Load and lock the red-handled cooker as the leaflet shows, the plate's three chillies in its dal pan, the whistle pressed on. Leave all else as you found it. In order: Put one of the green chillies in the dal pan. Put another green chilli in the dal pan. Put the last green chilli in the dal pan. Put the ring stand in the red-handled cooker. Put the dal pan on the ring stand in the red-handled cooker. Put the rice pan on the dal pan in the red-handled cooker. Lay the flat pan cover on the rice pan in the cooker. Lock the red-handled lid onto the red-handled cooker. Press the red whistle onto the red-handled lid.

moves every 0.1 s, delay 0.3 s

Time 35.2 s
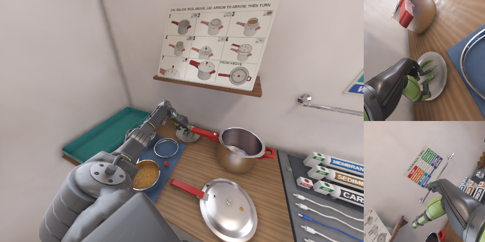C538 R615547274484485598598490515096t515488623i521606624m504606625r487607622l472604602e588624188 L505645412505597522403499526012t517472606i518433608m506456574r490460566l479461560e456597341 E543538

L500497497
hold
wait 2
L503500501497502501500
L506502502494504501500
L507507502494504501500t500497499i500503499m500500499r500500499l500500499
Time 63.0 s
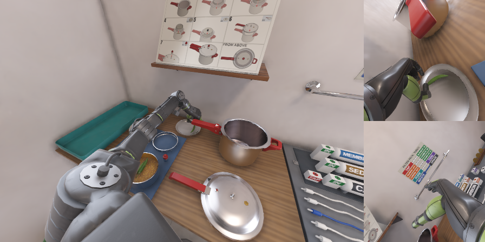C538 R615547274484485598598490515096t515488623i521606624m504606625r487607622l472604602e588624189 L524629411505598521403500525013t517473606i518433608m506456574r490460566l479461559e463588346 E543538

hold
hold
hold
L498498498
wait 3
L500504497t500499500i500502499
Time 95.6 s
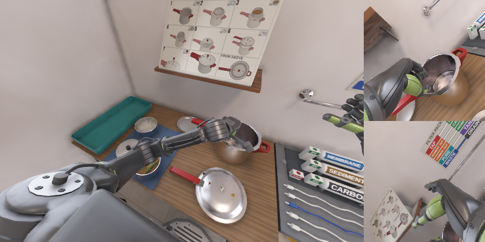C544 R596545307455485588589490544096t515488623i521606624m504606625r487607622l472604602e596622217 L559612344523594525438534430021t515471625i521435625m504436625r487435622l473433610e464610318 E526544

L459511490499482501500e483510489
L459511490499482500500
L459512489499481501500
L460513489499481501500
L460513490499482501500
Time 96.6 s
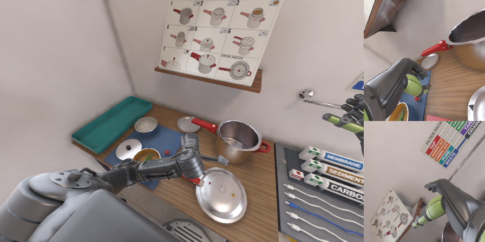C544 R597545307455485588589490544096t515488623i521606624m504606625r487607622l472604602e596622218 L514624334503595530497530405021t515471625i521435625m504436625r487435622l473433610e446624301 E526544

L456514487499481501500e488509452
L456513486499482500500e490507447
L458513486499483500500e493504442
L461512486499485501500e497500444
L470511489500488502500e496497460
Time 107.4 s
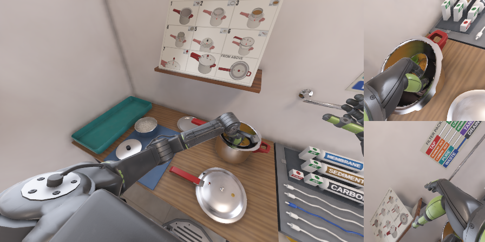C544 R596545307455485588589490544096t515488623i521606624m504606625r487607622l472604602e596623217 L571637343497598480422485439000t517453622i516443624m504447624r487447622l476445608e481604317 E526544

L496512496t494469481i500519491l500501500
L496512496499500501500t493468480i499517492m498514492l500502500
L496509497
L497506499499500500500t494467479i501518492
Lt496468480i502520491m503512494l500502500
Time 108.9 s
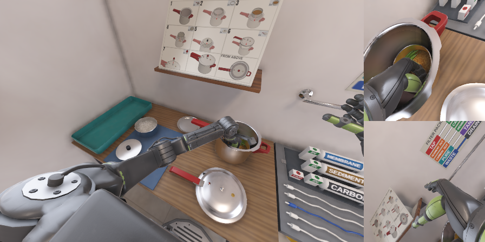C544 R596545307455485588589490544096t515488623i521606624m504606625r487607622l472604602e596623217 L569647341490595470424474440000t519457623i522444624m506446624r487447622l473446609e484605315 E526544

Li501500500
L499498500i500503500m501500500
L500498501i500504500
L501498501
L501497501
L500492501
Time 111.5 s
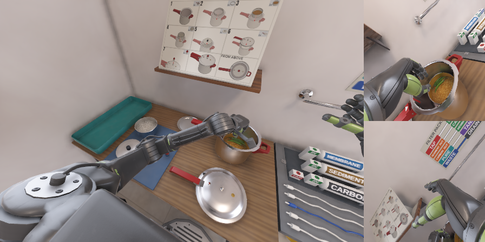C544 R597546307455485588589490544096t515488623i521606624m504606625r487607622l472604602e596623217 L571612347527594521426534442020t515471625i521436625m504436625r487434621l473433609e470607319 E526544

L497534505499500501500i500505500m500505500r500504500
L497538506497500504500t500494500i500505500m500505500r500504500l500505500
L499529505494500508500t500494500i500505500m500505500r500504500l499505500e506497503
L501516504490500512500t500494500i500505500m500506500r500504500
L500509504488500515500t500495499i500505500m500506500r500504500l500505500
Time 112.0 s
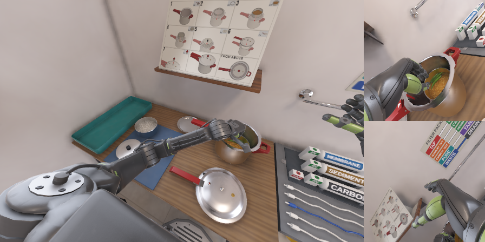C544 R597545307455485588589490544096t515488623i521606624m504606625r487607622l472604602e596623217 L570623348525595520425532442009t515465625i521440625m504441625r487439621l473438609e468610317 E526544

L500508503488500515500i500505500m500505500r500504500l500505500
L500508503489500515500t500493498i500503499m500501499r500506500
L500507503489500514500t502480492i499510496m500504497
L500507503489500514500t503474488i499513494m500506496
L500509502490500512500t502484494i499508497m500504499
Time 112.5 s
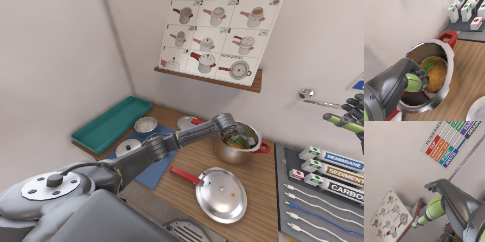C544 R596545307455485588589490544096t515488623i521606624m504606625r487607622l472604602e596622218 L570632350501600500421501439000t515458624i521447626m504449626r487445621l472446609e476604320 E526544

L499514501495500507500t501495499i499504499m500501500
L497518500t501500500i499501499m501500500
L495516500500500500500
L494510500t500499499
L493504500
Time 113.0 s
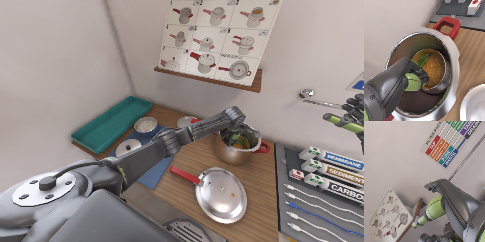C544 R596545307455485588589490544096t515488623i521606624m504606625r487607622l472604602e596622217 L569639351481597485424475440000t514454624i522446626m504449625r487449621l472447609e488596320 E526544

L493500500t500498499
L492498499
L492499499
L494499500
L496496500
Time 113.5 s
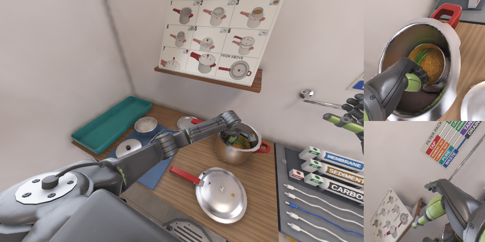C544 R596545307455485588589490544096t515488623i521606624m504606625r487607622l472604602e596622217 L566643351481597485423476440000t515456624i522446625m504448625r487448621l472447609e485599319 E526544

L502482499503500496500i499503500
L507468499506500493500
L507468498506500493500
L505475499505500494500
L502485500
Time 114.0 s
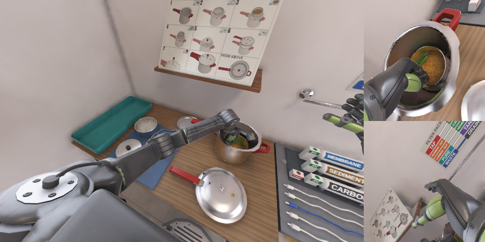C544 R596545307455485588589490544096t515488623i521606624m504606625r487607622l472604602e596622217 L566638351485598488423481440000t515456624i522446626m504448625r487449621l472447609e483600320 E526544

L501493500
hold
hold
hold
L498491499502500496500
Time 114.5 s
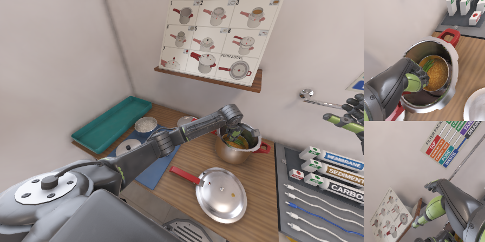C544 R596545307455485588589490544096t515488623i521606624m504606625r487607622l472604602e596622217 L569629351491599493422489439000t515456624i521446626m504448625r487449621l472447609e482598321 E526544

L497481498505500493500t500500499i500500499m500499500r500498500l500498500
L496472498508500490500t500506500i500496499m500495500r500494500l500494500e484501505
L494467499510499488500t500508501i500495500m500494501r500493500l500493500
L485469502509494490500t500515501i500489500m500488500r500489500l500491500
L475475505506489494500t500511501i500492500r500491500l500492500
L464485509503486497500l500493500
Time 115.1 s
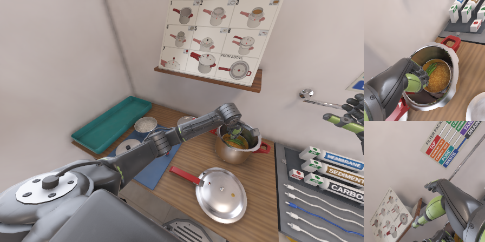C544 R596545307455485588589490544096t515488623i521606624m504606625r487607622l472604602e596622217 L569622351501600501421501439000t515457623i521446625m504447625r487447621l472445609e478599323 E526544

L455494512502484499500
L450500513502484500500
L449503513502484500500
L450506513502485500500
L451507513502486500500
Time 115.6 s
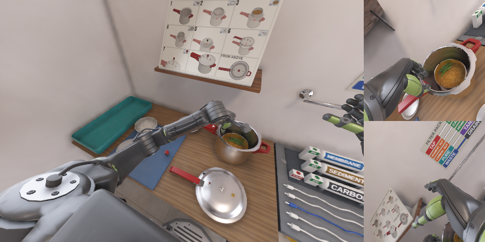C544 R596545307455485588589490544096t515488623i521606624m504606625r487607622l472604602e596622217 L554612355510599513436516425020t515471625i521436625m504435625r487435621l473434609e465602324 E526544

L451508513502486500500e464503494
L451509513501486500500e464501493
L451509513501486500500e465501491
L451509513502486500500
L451509513502486500500
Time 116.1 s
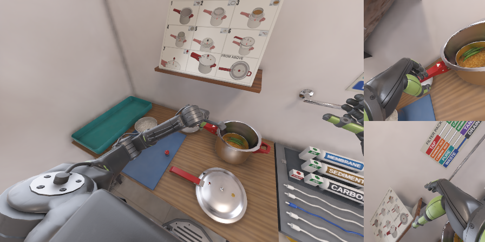C544 R597545307455485588589490544096t515488623i521606624m504606625r487607622l472604602e596622217 L527615363506598519460520411021t515471625i521436625m504435625r487435621l473433609e446606321 E526544

L452509513502486500500
L452510512502486500500
L452511512502486500500
L452511512502485500500e472493488
L452512513502485500500
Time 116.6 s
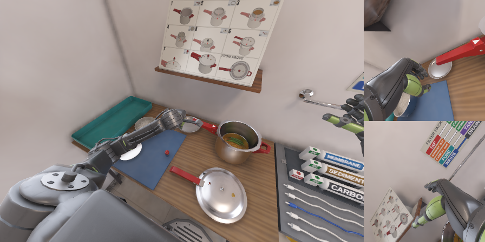C544 R597545307455485588589490544096t515488623i521606624m504606625r487607622l472604602e597622217 L500620371502597523485523404021t515471625i521436625m504435625r487435621l473433609e427607315 E526544

L453514513502485500500
L455516512502485500500
L458518510502485500500
L464519509502486500500
L473516507502489500500
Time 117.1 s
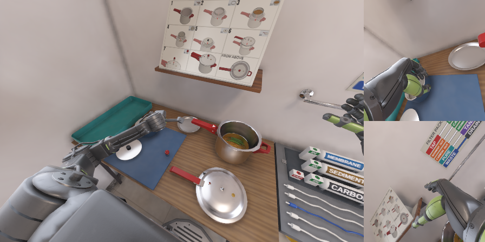C544 R597545307455485588589490544096t515488623i521606624m504606625r487607622l472604602e597622218 L474627379496596526512526404021t515471625i521436625m504435625r487435621l473433609e412603307 E526544

L483512504501492500500e499501497
L492507501500495500500
hold
hold
hold
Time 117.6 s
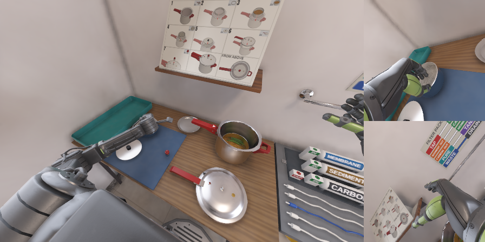C544 R597545307455485588589490544096t515488623i521606624m504606625r487607622l472604602e597622218 L457637384490596527534529410021t515471625i521436625m504435625r487435621l473433609e408604302 E526544

hold
hold
L502499499
hold
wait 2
L502504499
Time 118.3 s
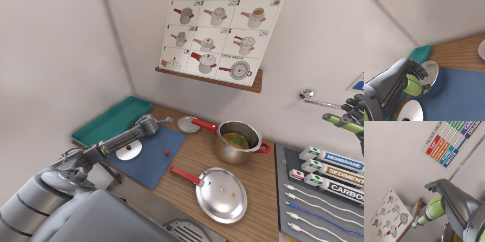C544 R597545307455485588589490544096t515488623i521606624m504606625r487607622l472604602e597622217 L456638384490596527535529411021t515471625i521436625m504435625r487435621l473433609e408604302 E526544

L504510499
L504517499
L502521499
L501518499
L500512499501500500500t500494500i500505500m500504500r500504500l500505500
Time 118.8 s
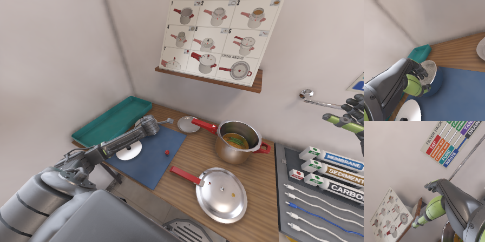C544 R597545307455485588589490544096t515488623i521606624m504606625r487607622l472604602e597622217 L457640384490596527535529411021t515471625i521436625m504435625r487435621l473433609e409605302 E526544

L500507499
L500504499t500494500r500504500l500505500
Lt500494500i500499500m500504501r500505500l500505500
Lt500495500m500504501l500505500
Lt500495500m500505500r500505500l500505500
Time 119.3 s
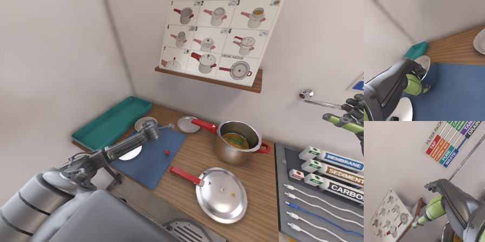C544 R597545307455485588589490544096t515488623i521606624m504606625r487607622l472604602e597622217 L458649384490596527535529411014t515467625i521438626m504438625r487438621l473437609e411609300 E526544

L500499499t500495500m500506500r500505500l500505500
Lt500495500m500506500r500505500l500505500
Lm500506500r500505500
Lt502483493i499509497m500504497r500501500l500499500
Lt504468483i499518494m500507495l500498500
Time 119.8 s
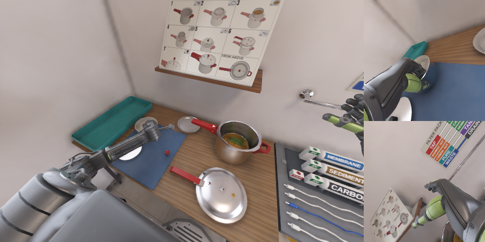C544 R597545307455485588589490544096t515488623i521606624m504606625r487607622l472604602e597622217 L458649384490596527535529411005t515460625i521437626m504444626r487444621l473444609e411609300 E526544

Lt506459472i499525489m501510492
Lt504464476m501511493
L500498499t502467479i501525489m501513493l500501500
L500494499t500470480
L501488499t499470481i504524489
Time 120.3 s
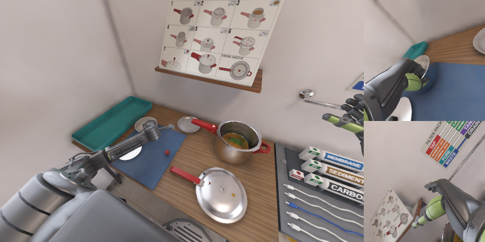C544 R597545307455485588589490544096t515488623i521606624m504606625r487607622l472604602e597622218 L458649384490596527535529411000t518451622i519439625m504447625r487447622l473445609e411609300 E526544

L506476497500503500500t498470480m500514492e495491506
L513467493500507500500i502525488l500502499e494488508
L523462489500510500500t495470480m499512493e497490508
L531459486501513500500t493470480i499525488l501503499e502493510
L536462484501514501500e507496512
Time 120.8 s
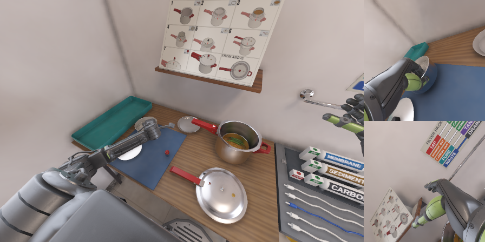C544 R597545307455485588589490544096t515488623i521606624m504606625r487607622l472604602e597622217 L459645383490596527533529410000t522449621i519439625m506448624r487447622l473445609e410607301 E526544

L539466483501514501500t491470480m504510494l501503499e512499513
L540468482501513500500e517501514
L541469482501513500500t489470480e520502515
L541471482500513501500t488470480i497524489m499510495l501502499
L542472482501513501500
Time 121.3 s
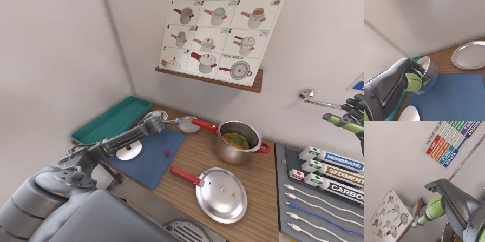C544 R597545307455485588589490544096t515488623i521606624m504606625r487607622l472604602e597622217 L476626376497596528512528405000t524450622i522440625m502449624r487447621l474445609e412604306 E526544

L543474481501513500500
L544476481501514500500i496522490l501502499
L545479481501514500500
L546481481501514500500t487468479i494520491r501506497l501502499e534498515
L545484481500513500500t488465477i491517492m498510494r502509496l501503499e534497513
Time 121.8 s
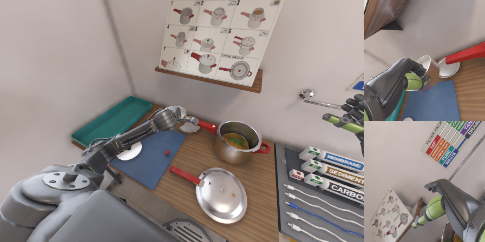C544 R597545307455485588589490544096t515488623i521606624m504606625r487607622l472604602e596623217 L499612366503596528488528405000t525451622i525440625m506448624r487447622l475444609e426605315 E526544

L546486481500513499500i491519491l500502499e535497510
L547488481501514499500t490466478i496523489e535498508
L547489481501514500500t492467479i498525488m502511493l500499500e535497506
L547491481501514500500t494468479i502527487m503512492r501506497l500499500e534496504
L548492481501514499500r500504498l497498501e533495503
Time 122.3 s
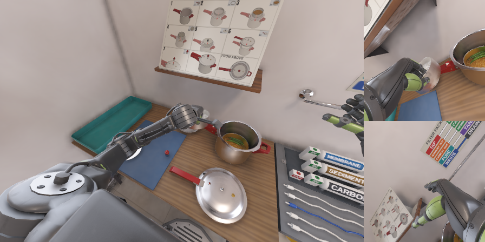C544 R597545307455485588589490544096t515488623i521606624m504606625r487607622l472604602e596623217 L524604356510596525464527411000t520452622i522439625m503448625r488447622l476445608e445605322 E526544

L547495480501515499500i501525488m499512493
L546496481501515499500i499522489m496512493r501507497
L543500483501515499500r501508496l500501500
L538505485501515499500i499523489m498513492r501509496l502502499
L527506489501512499500
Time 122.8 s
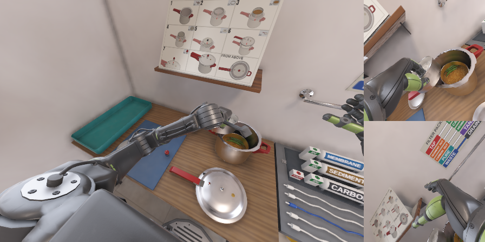C544 R596545307455485588589490544096t515488623i521606624m504606625r487607622l472604602e596622217 L551601346516596521441526424000t519452623i521441625m509446625r487446622l474443609e464602324 E526544

L516505493501509499500
L506503497
Lm503513493r502510495l500499500
L498498499
L499497499501500498500
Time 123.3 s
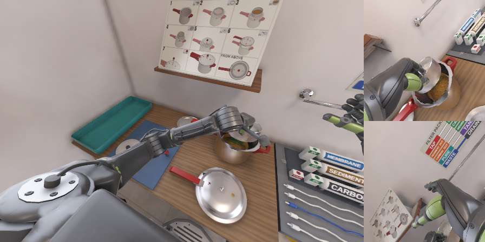C544 R596545307455485588589490544096t515488623i521606624m504606625r487607622l472604602e596622217 L569604339520597517424526440000t517452623i521440625m502447625r487445622l474444608e474601322 E526544

hold
hold
hold
hold
hold
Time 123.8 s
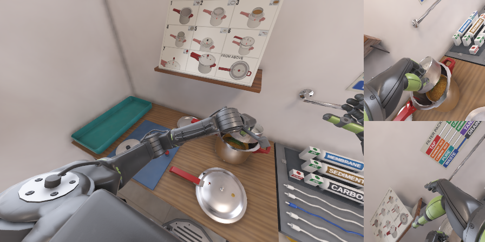C544 R596545307455485588589490544096t515488623i521606624m504606625r487607622l472604602e596622217 L570604339521596516424527441000t518452623i522440625m504447625r487446622l474443608e474602322 E526544

L497497499
L496497500502500499500
Li498523489m501512493l501500500
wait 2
L498503499
L497510500503501499500
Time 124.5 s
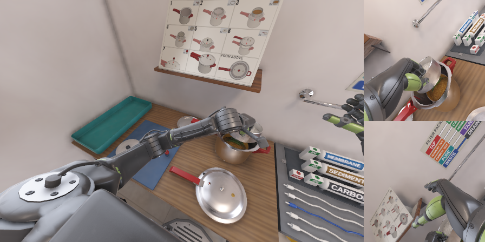C544 R596545307455485588589490544096t515488623i521606624m504606625r487607622l472604602e596622217 L570604339522596517424528441000t518452623i522440625m504447625r487446622l474443608e474602322 E526544

L495517501504501499500
L495521502505500499500
L495523502506500499500
L495523503505500499500
L497518502e491505497
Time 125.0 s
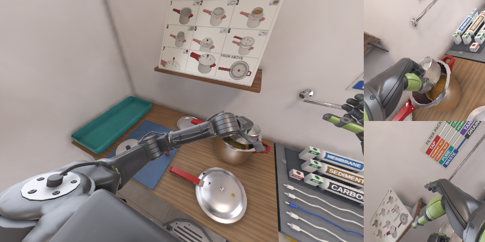C544 R596545307455485588589490544096t515488623i521606624m504606625r487607622l472604602e596622217 L569609339522596519424529442000t518452623i521440625m504447625r487446622l475443608e471605321 E526544

L499513502501501501500
L500508503499501501500
L500507502498500501500
L500504501499500501500t494468479m501511494r502511494l499499500
L500503501498500502500
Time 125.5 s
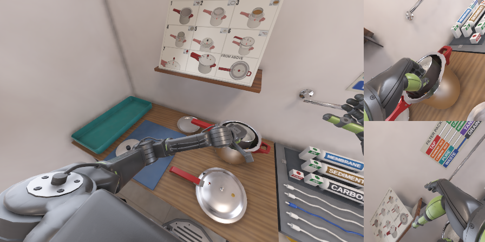C544 R596545307455485588589490544096t515488623i521606624m504606625r487607622l472604602e596622217 L568621341521595524423531444000t518452623i521440625m504447625r487446622l475443608e466609318 E526544

L500500501494500505500l498499500
L499499501490500508500r501509495
L499499502488500509500
L499501502487500510500
L499503502487499511500
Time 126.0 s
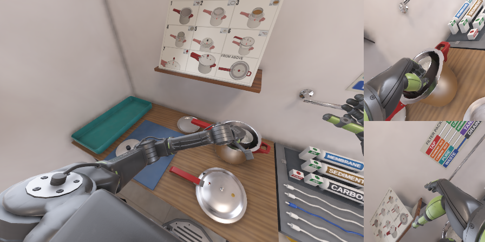C544 R596545307455485588589490544096t515488623i521606624m504606625r487607622l472604602e596622217 L568625342515597516421522442000t518452622i521440625m506447625r489447621l474442608e469607319 E526544

L498504501487499511500
L498505501488500510500
L498505500489500509500r500506497
L497504500491500507500
L497503500493500505500
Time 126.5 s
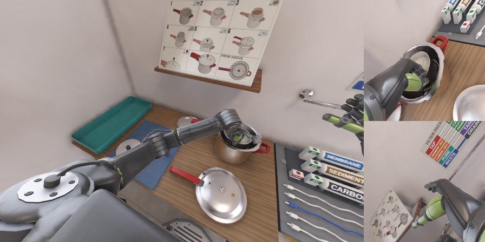C544 R596545307455485588589490544096t515488623i521606624m504606625r487607622l472604602e596623217 L568627342496600492420492440000t518453623i521441625m506447625r489448620l473442608e478601322 E526544

hold
L498500500499499501500t495464478i499520491r501504498
hold
L499499500
hold
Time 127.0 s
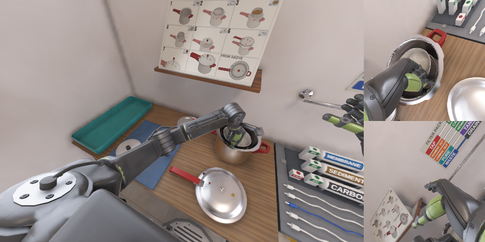C544 R596545307455485588589490544096t515488623i521606624m504606625r487607622l472604602e596623217 L567629342485596478422474443000t517455623i521442624m506447625r488450619l473442608e483597322 E526544

Lt495463477i501520490r500503498
hold
hold
L499500500498500501500i503521490m500512494r500502499
L499501500497500502500
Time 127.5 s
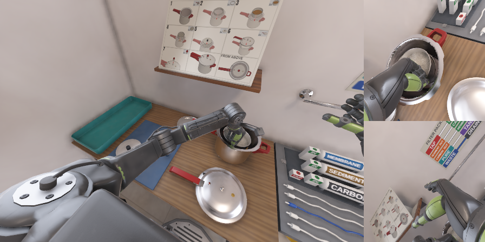C544 R596545307455485588589490544096t515488623i521606624m504606625r487607622l472604602e596623217 L567630342484596478422474443000t516455624i518444624m506447625r489450619l473442608e484597322 E526544

L499501500497500502500
L500500499497500502500t496463476i501519491m499512493
L501501498
L502501498498500501500i500517492r500501500
L502500497t494461475i496513494m499509495
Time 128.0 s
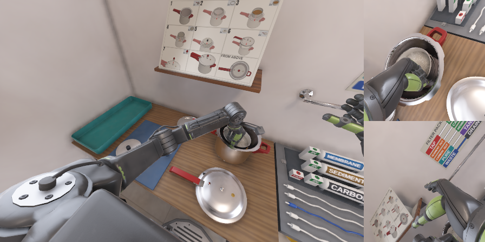C544 R596545307455485588589490544096t515488623i521606624m504606625r487607622l472604602e596622217 L567630342482595475423470444000t516456624i519444624m506447625r488450618l473442608e485596322 E526544

L503500496
L503501497498501501500
L503502498i498516493m500510495
L502503499
L500505499498500500500
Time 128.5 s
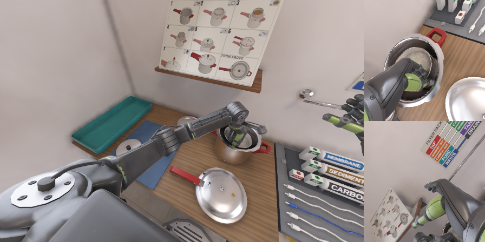C544 R597545307455485588589490544096t515488623i521606624m504606625r487607622l472604602e596623217 L569630342480594473424468444000t517456624i522443624m505448624r488450619l473442608e488595322 E526544

L500506499498500501500
L500507498
hold
hold
L500507498498501501500
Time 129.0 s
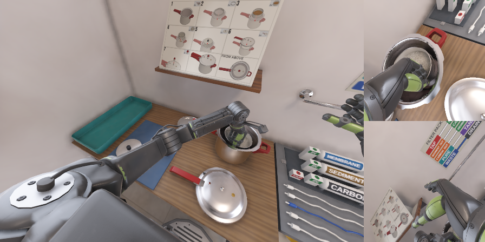C544 R597545307455485588589490544096t515488623i521606624m504606625r487607622l472604602e597623218 L569630342480594471424466444000t517457624i523444624m505448624r488451619l473442608e490594322 E526544

hold
Lt495460475i498514494m499508496r500500501
hold
L499506498499501500500
L499503499502501498500m501508496r500502499
L498498499505501496500
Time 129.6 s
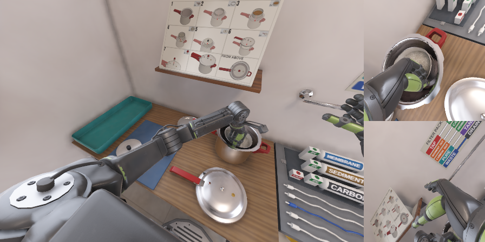C544 R597545307455485588589490544096t515488623i521606624m504606625r487607622l472604602e597623218 L570631342479593471424466444000t517457624i523444624m505448624r488451619l473442608e490594322 E526544

L498493499508501494500
L498488500511500492500
L498487499513500490500i497516493r501504498
L498490498513500489500
L498493498513500489500t495464476i498518491r501506497
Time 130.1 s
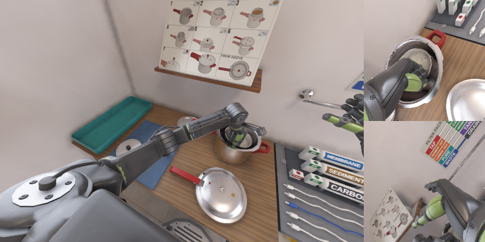C544 R597545307455485588589490544096t515488623i521606624m504606625r487607622l472604602e596622218 L569629342485596478422475442000t517456624i523443624m504448624r488450620l473442608e485596322 E526544

L498494498514500489500t496464477i499520491r501507496
L498494498514500489500e481510498
L498493498513500489500
L497491497512500489500t497466478i502523489r501509496l499501500
L496486496511500491500i503525488
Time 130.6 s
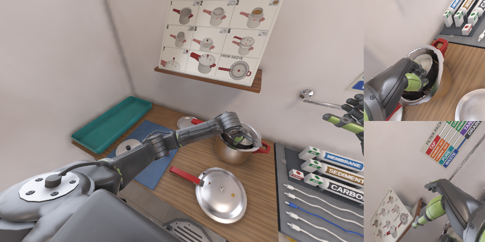C544 R596545307455485588589490544096t515488623i521606624m504606625r487607622l472604602e596622217 L569626342504600503420505440000t516454623i521441625m504447625r488447621l473441609e475603321 E526544

L495476495507500494500
L494467494503500496500i498521491r502512493
L492460496499499498500
L492458496497499499500
L494464497497499499500t498467479i502525488l500501500
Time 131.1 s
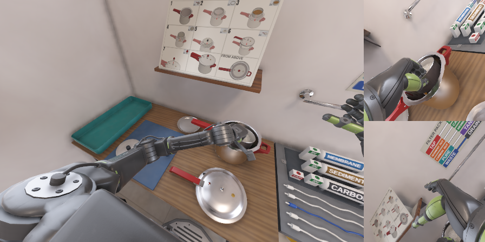C544 R596545307455485588589490544096t515488623i521606624m504606625r487607622l472604602e596623217 L569620341521595522423530444000t515453623i522440625m504446626r487445622l472441609e468607319 E526544

L496474497498499500500r501510495l501501500
L497485498499500500500
L498492499i499522490r502511494l500502500
Li499520491r502513493
Li500522490
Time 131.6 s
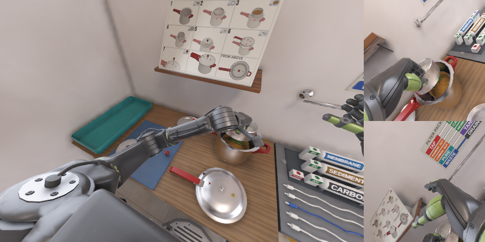C544 R596545307455485588589490544096t515488623i521606624m504606625r487607622l472604602e596623217 L566602339521596518424528441000t514453623i520440625m504446626r488446621l472442609e471601324 E526544

Lt499467480i503525488r501511494l499501500
Li501523489r502512493
Li502524489
hold
L497497499i503525489l502503500
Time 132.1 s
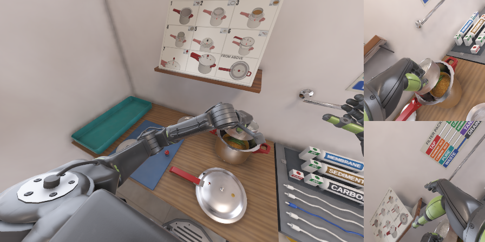C544 R596545307455485588589490544096t515488623i521606624m504606625r487607622l472604602e596623217 L566600339521596517424527441000t514453623i518440625m504446626r487447621l472443609e471600324 E526544

L488495499i502524489l501502500
L477492499e482499505
L463489499i500521490l499503499e471499506
L453487499i501523490r503512493e463499505
L449488498501500499500i500522490e458500502
